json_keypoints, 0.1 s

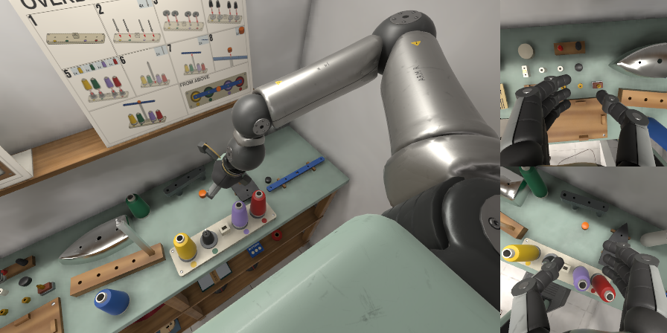R 482 -165 220, 45 13 -88, 47 -87 11, 61, tips 0 -41 145, 23 38 147, 0 38 147, -23 37 146. L 561 440 151, 29 -4 -96, -14 -99 0, 39, tips 0 29 145, 23 -28 146, 0 -28 146, -23 -28 147. Base. Camera 119 -40 753, 53 -34 -78, -54 -84 0
{"right": {"points": [427.7, -180.6, 325.8, 462.6, -129.6, 215.2, 501.1, -200.4, 224.5], "thumb": [0.0, -40.6, 145.0], "index": [23.0, 37.5, 146.6], "middle": [0.0, 38.2, 147.1], "ring": [-23.0, 37.3, 146.4]}, "left": {"points": [526.1, 444.7, 265.3, 557.2, 410.5, 150.7, 565.5, 469.2, 150.8], "thumb": [0.0, 29.1, 144.9], "index": [23.0, -27.6, 146.3], "middle": [0.0, -27.9, 146.3], "ring": [-23.0, -27.8, 146.7]}, "base": [0.0, 0.0, 0.000]}

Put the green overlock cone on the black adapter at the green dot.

{"right": {"points": [447.0, -136.8, 328.9, 486.2, -84.2, 220.6, 527.2, -152.2, 232.2], "thumb": [0.0, -40.2, 145.0], "index": [23.0, 37.9, 146.6], "middle": [0.0, 38.9, 147.1], "ring": [-23.0, 37.7, 146.4]}, "left": {"points": [525.8, 444.9, 265.5, 556.9, 410.3, 150.9, 565.3, 469.8, 151.0], "thumb": [0.0, 29.4, 145.0], "index": [23.0, -27.7, 146.2], "middle": [0.0, -28.0, 146.1], "ring": [-23.0, -27.2, 146.5]}, "base": [-0.2, -0.3, 0.000]}
